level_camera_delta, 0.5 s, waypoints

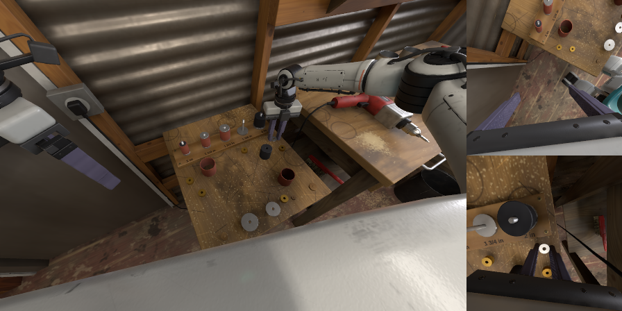R 179 513 459, 1 100 -7, 99 0 12, 27. L -307 287 169, 0 100 0, 88 0 -47, 128. Base. Head -12 55. Camera 1276, 0 82 57, 100 0 0

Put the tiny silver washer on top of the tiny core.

R488451497500511500489 L500500500 E499500
